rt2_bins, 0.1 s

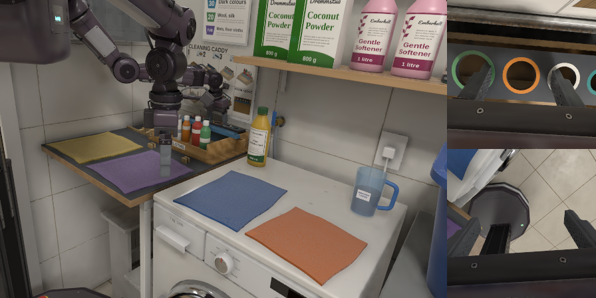R 384 -222 1044, 0 0 -100, 0 -100 0, 110. L 634 459 938, 20 17 -96, 64 -77 0, 73. Base. Camera 367 -879 1321, 21 91 -35, 98 -19 8

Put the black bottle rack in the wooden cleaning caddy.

0 128 128 128 128 128 128 0 128 128 127 126 132 128 99 128 128 128
